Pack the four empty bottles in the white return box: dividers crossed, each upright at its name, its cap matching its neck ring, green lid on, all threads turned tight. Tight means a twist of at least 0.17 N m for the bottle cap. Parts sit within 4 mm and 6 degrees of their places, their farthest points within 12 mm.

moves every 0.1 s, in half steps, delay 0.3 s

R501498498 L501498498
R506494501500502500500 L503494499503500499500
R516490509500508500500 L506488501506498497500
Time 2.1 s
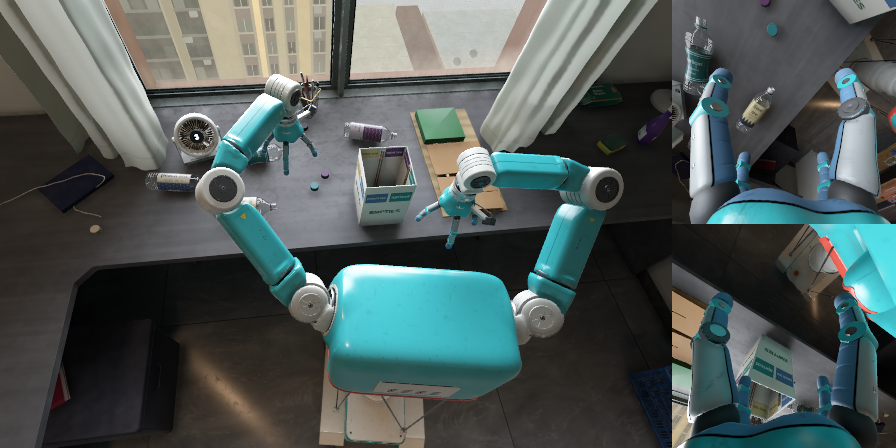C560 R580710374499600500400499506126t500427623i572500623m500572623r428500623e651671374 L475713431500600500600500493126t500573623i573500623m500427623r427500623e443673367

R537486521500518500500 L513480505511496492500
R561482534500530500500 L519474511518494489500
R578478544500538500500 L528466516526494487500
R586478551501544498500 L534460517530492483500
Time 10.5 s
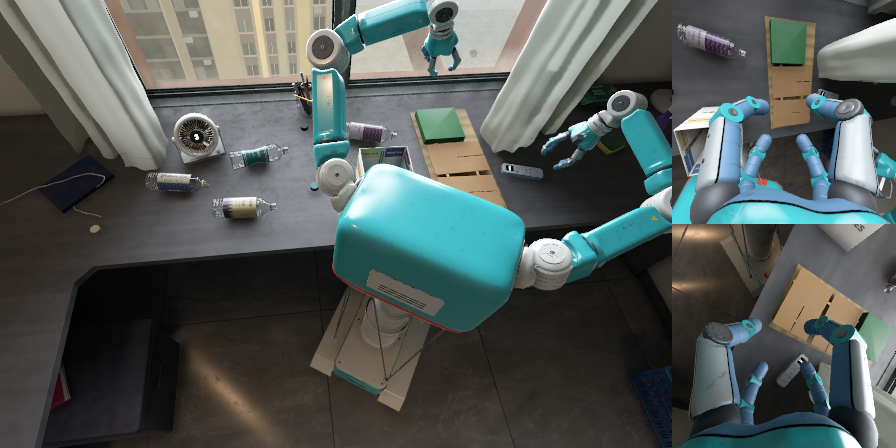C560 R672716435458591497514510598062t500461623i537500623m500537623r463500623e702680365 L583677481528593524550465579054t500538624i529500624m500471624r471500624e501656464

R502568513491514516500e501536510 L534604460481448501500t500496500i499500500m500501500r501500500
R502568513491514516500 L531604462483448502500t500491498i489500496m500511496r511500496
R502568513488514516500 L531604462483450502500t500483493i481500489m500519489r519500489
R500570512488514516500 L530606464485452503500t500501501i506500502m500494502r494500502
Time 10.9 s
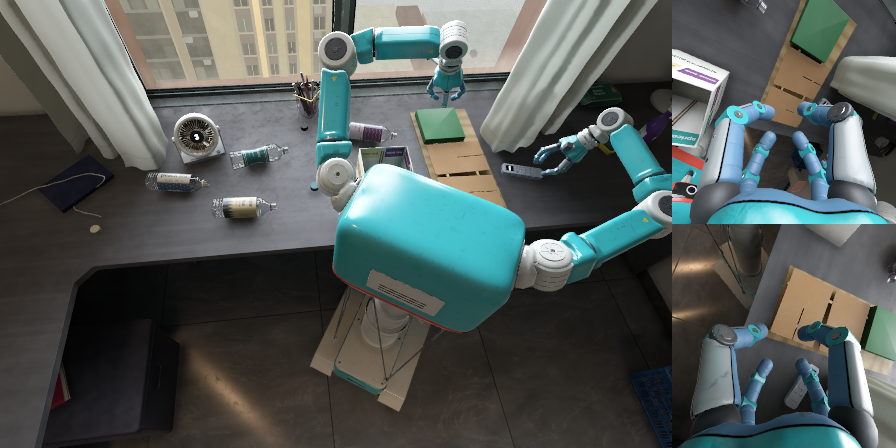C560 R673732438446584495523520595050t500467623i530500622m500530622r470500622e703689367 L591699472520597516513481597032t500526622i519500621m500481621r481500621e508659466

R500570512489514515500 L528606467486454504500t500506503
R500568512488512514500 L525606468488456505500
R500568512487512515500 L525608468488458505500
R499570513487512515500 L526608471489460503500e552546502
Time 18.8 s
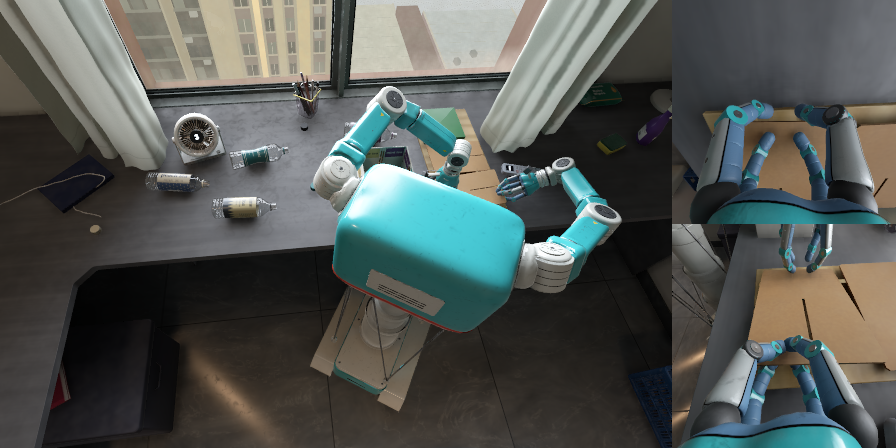C560 R661779446417555495535559573004t500495622i508500624m500512622r488500622e692725382 L609786450500600500424500565036t500525623i525500623m500475623r475500623e546701466

R496482500 L488426505498502499500
R491464500 L483400506498504499500
R485448498 L479384509500506500500
R480438495e521462487 L475380509500508500500
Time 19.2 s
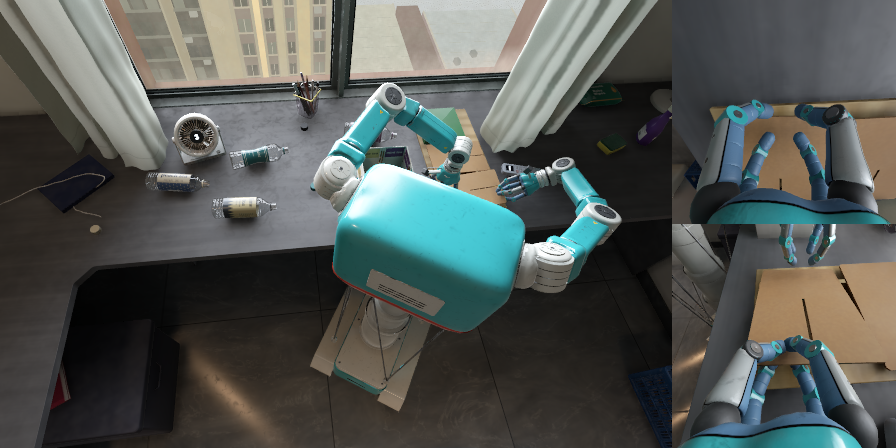C560 R661779446417555495534559573004t500495622i508500623m500512622r488500622e692725382 L608781451500600500424500565036t500525623i525500623m500475623r475500623e545699467

R474434497i471500476m501473480r525500482e519458487 L471378511500508500500
R470432497m501474481 L465380513499508502500
R465430497501498498500m501475481r523500483 L460384514499510502500
R463424497504498497500m502475482 L456386517500512500500
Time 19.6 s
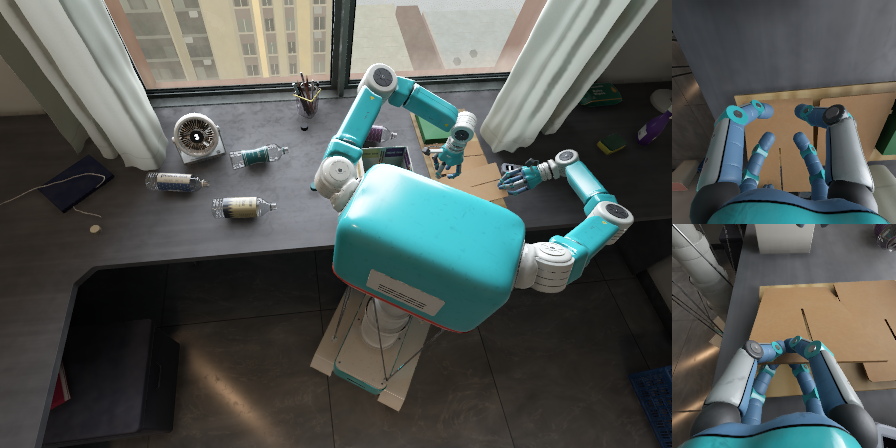C560 R658768446417556495535559573002t500495622i507500623m500510621r490500621e696720379 L603756453501600500428501569036t500525623i525500623m500475623r475500623e537685469

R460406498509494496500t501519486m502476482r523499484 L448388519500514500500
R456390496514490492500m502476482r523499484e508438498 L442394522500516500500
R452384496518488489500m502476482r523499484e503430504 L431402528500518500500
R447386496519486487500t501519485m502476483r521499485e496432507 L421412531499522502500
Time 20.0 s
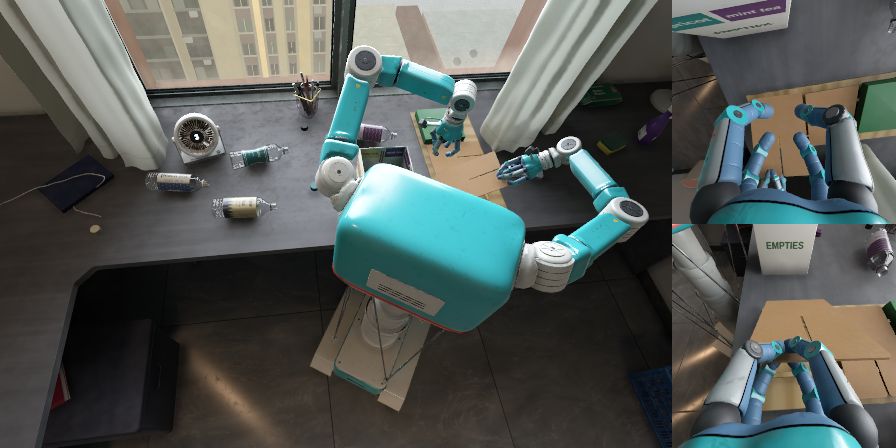C560 R650752446418557495535557575001t500495622i506500622m500509621r490500621e699712377 L594731457501600500434501575036t500525623i525500623m500475623r475500623e525671469

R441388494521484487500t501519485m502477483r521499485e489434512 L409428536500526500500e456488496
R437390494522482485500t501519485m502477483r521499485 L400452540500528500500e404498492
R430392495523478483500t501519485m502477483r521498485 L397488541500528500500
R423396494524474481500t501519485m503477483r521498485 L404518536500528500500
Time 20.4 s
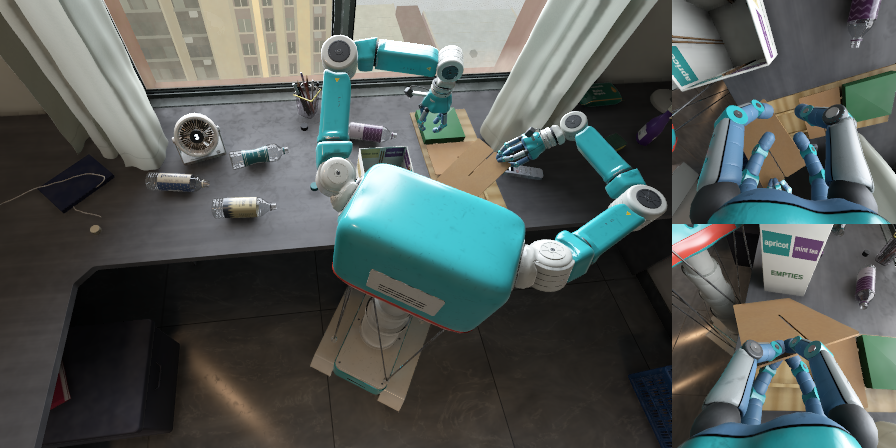C560 R639728445424565495531543585001t500495622i506500622m500509621r491500621e699698377 L579711463500600500446500584036t500525623i525500623m500475623r475500623e509663468

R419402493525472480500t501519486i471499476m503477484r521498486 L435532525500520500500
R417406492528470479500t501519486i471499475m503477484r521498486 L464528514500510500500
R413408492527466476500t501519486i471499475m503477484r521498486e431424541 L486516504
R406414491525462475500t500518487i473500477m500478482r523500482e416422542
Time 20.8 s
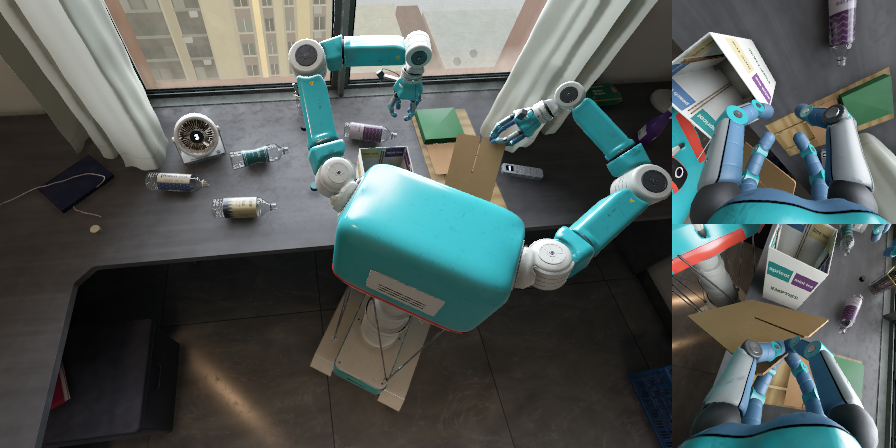C560 R624706444435576495520523595001t500495621i506500622m500509621r491500621e694683383 L558711472500600499464501593036t500525623i525500623m500475623r475500623e489665467

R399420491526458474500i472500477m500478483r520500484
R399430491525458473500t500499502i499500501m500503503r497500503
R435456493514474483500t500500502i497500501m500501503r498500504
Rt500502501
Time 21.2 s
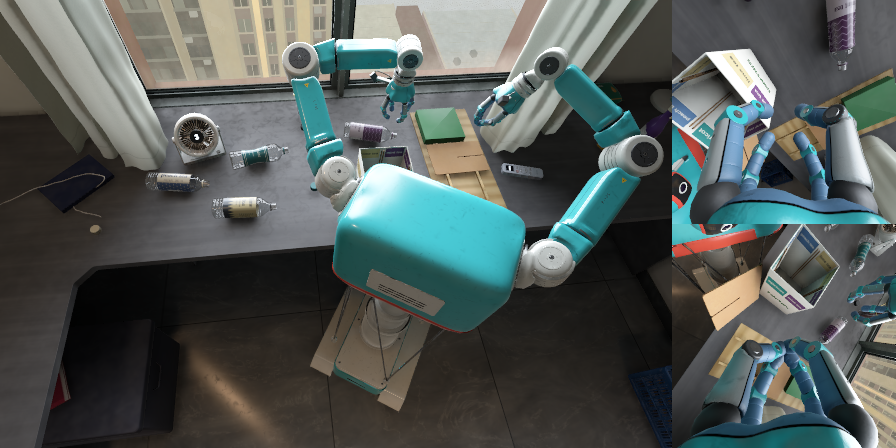C560 R605688442451587496496502600000t500496621i506500622m500506620r494500619e679667392 L555714473500600499467501594036t500525623i525500623m500475623r475500623e484668466

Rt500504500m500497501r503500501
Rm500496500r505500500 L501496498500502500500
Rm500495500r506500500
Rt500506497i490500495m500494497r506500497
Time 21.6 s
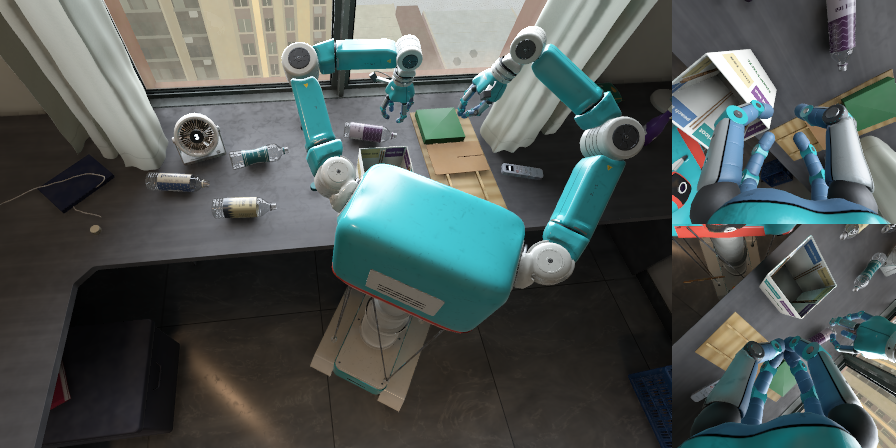C560 R594681441461592497480495598001t500494624i508500625m500508623r490500623e664658397 L555714473500600499466501594036t500525623i525500623m500475623r475500623e484668466

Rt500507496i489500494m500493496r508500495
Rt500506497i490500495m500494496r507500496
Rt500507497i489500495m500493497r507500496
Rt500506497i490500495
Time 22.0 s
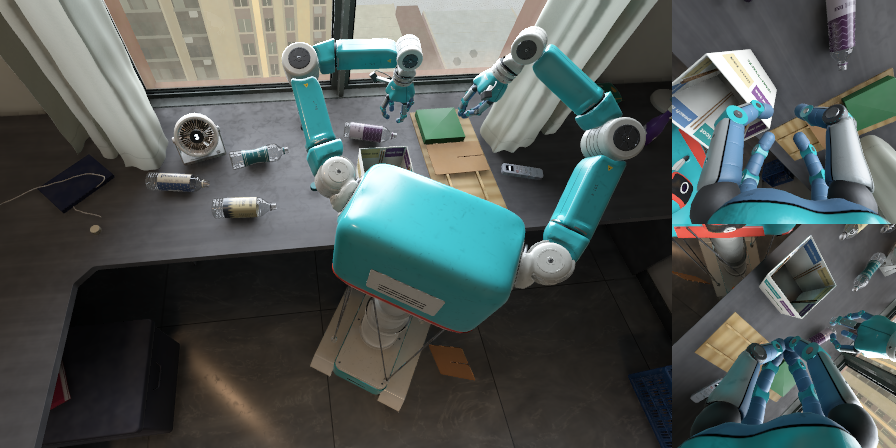C560 R594681441461592497480495598000t500494625i508500625m500507624r492500625e664659397 L555714473500600499467501594036t500525623i525500623m500475623r475500623e484668466

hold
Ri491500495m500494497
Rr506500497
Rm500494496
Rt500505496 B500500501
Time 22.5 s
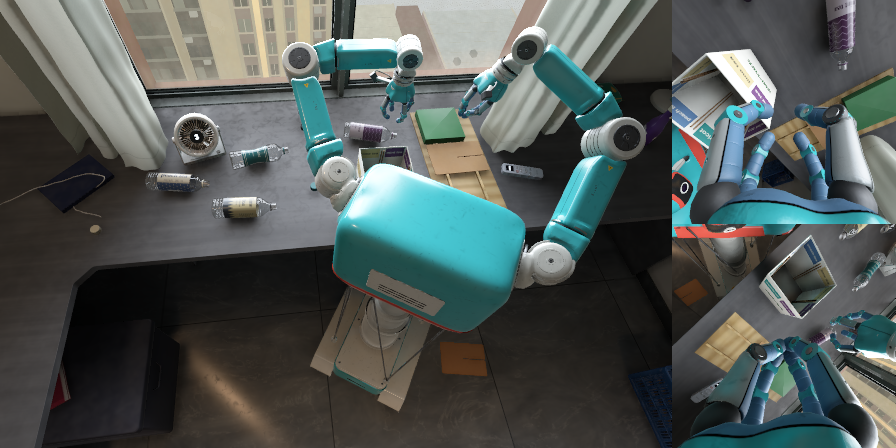C560 R594681441461592497480495598000t500495624i508500625m500506624r492500624e664659397 L555714473500600499467501594036t500525623i525500623m500475623r475500623e484668466

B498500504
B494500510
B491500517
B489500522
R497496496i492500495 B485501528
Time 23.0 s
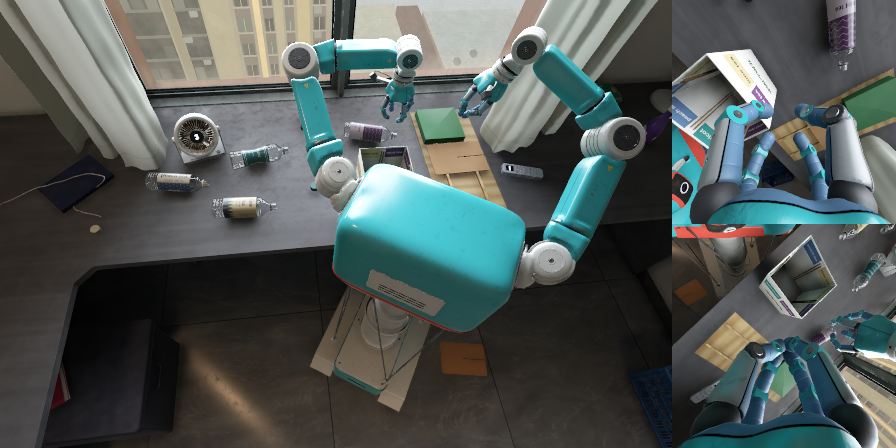C560 R594681441461592497480495598000t500494624i507500625m500506623r492500624e664659397 L555714473500600499467501594036t500525623i525500623m500475623r475500623e483668466

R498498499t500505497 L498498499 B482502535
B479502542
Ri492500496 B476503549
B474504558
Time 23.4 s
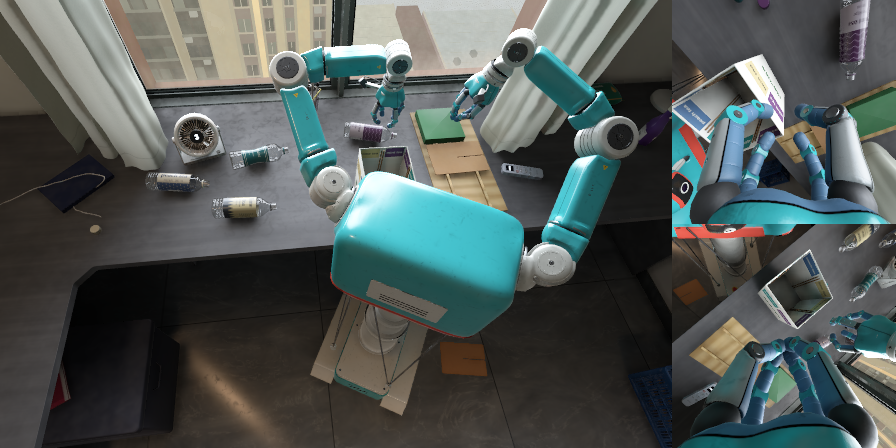C560 R587681437461592494474495596000t500494624i508500625m500506623r492500624e660659398 L546714466500600499461501592036t500525623i525500623m500475623r475500623e476668456

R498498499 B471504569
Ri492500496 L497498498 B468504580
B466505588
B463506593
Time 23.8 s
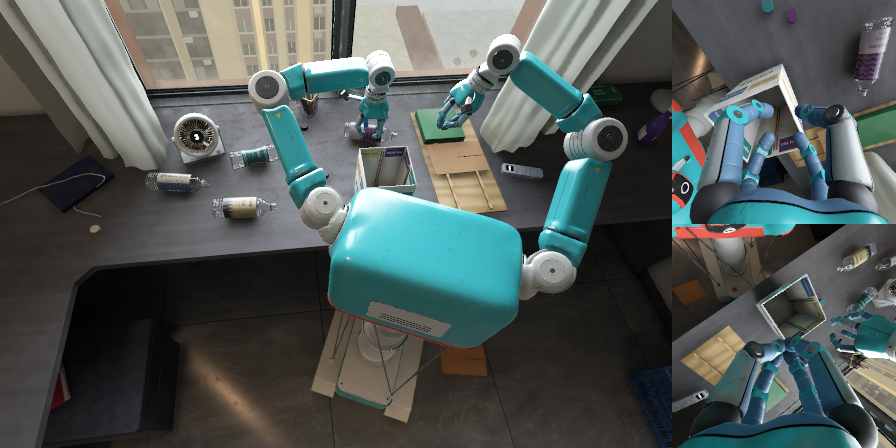C560 R576681429462592491464495593000t500494623i508500625m500506623r492500624e654659397 L533714453500600499452501588036t500525623i525500623m500475623r475500623e465668438

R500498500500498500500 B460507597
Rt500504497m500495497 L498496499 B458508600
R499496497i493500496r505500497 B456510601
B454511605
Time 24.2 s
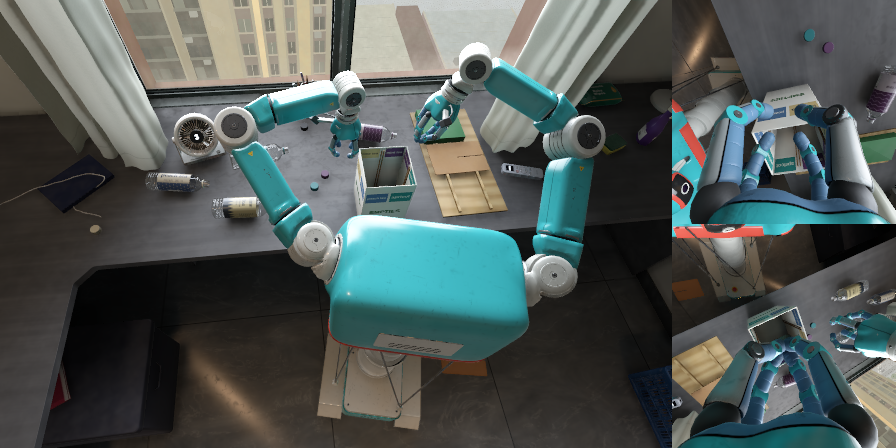C560 R559681416464592484448495585000t500494623i508500625m500506623r492500624e642659398 L512714432500600499437501578036t500525623i525500623m500475623r475500623e449668407

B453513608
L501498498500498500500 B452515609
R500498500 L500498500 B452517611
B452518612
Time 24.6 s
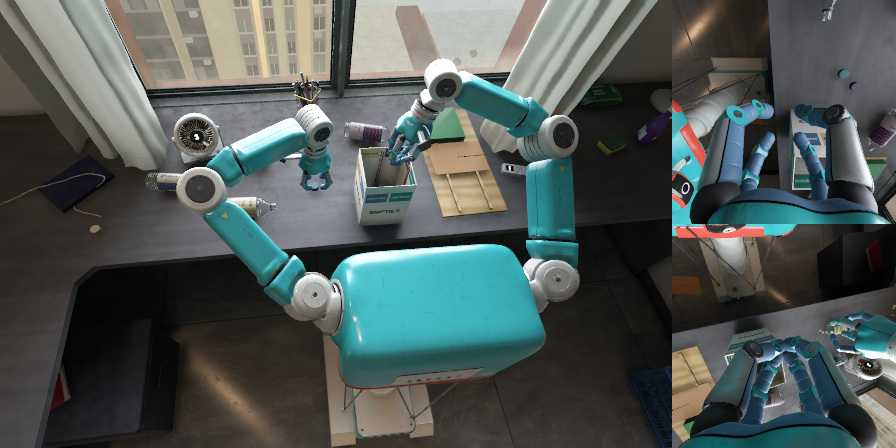C560 R542681396469592476430495571000t500494623i508500624m500506623r492500623e626659397 L492714401501600500421501562036t500525623i525500623m500475623r475500623e436668363

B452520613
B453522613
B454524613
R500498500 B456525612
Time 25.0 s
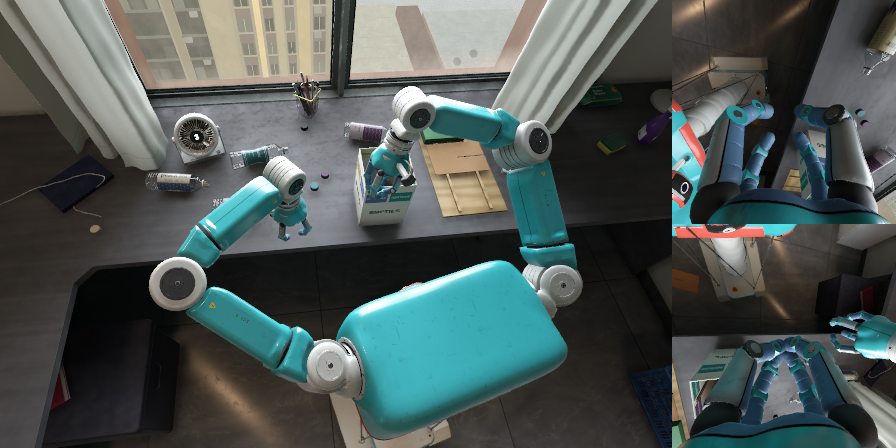C560 R528681370476592469415495552000t500494623i508500624m500506623r492500623e610659392 L479714363501600500408501540036t500525623i525500623m500475623r475500623e434668313

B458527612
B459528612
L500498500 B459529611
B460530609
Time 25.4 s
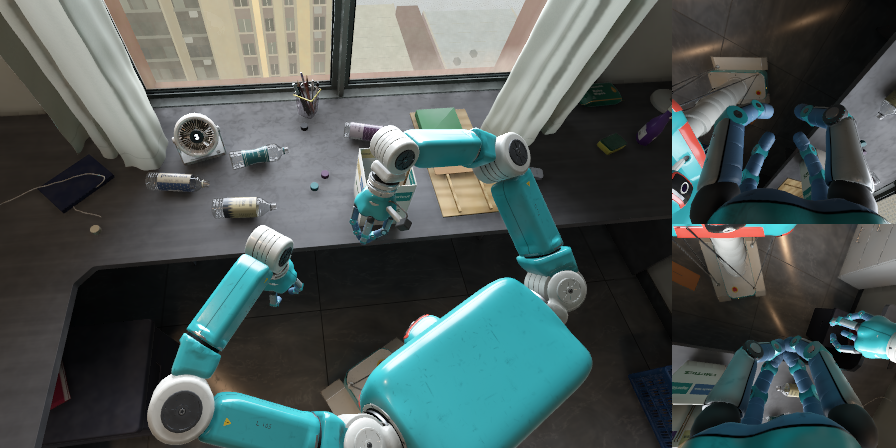C560 R522680341484592464404495529000t500494623i508500624m500506623r492500623e596659383 L476714323501600500401501516036t500525623i525500623m500475623r475500623e445668263

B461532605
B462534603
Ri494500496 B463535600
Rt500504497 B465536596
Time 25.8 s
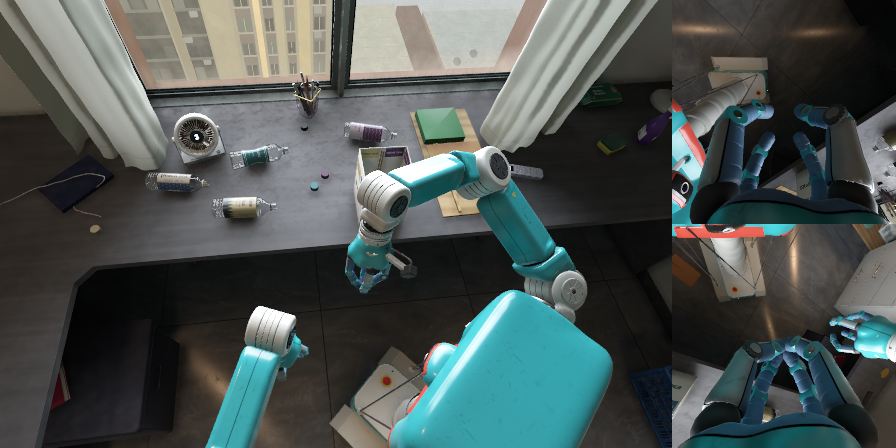C560 R521680314493592461400495505000t500494623i508500624m500506623r492500623e583659372 L481714285501600500400501492036t500525623i525500623m500475623r475500623e465668219

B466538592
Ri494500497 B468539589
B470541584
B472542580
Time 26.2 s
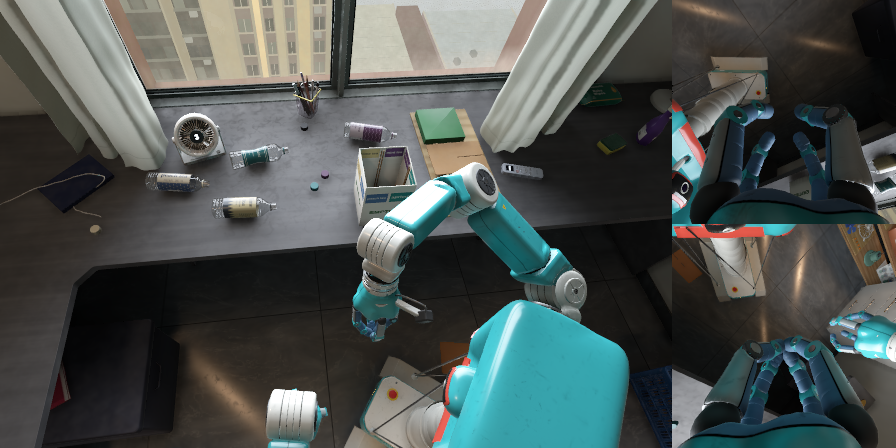C560 R525680292501592461401495485000t500494623i508500624m500506623r492500623e573659361 L491714255501600500404501472036t500525623i525500623m500475623r475500623e491668187

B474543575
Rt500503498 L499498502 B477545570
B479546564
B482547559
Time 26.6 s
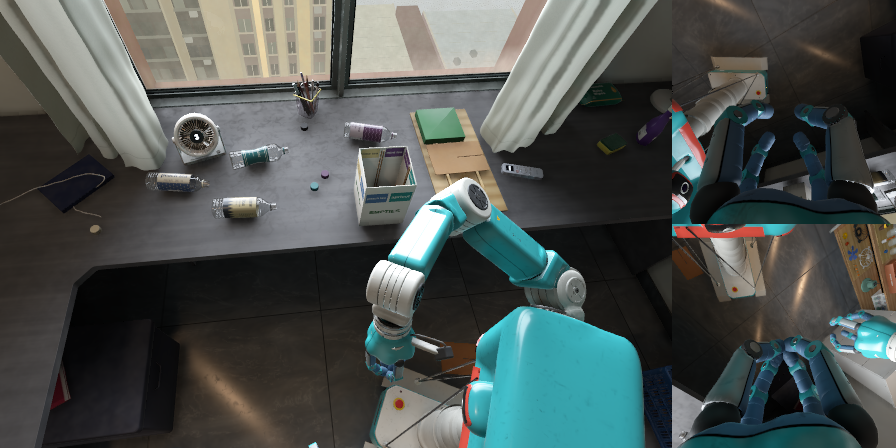C560 R531680276507592461405495469000t500494622i508500624m500506623r492500623e568659351 L504714234501600500410501457036t500525623i525500623m500475623r475500623e515668165

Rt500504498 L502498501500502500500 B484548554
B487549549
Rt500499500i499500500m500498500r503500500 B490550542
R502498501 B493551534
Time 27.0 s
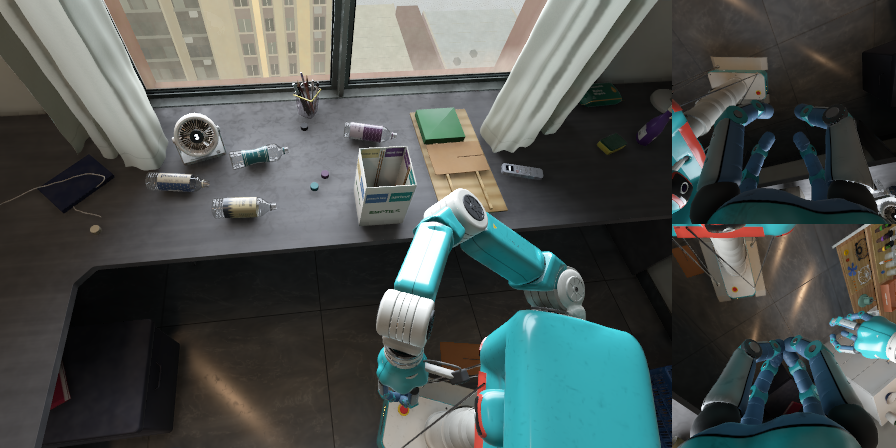C560 R536681266511592462408495460000t500494622i508500624m500506623r492500623e565659344 L513714222501600500414501448036t500525623i525500623m500475623r475500623e532668154

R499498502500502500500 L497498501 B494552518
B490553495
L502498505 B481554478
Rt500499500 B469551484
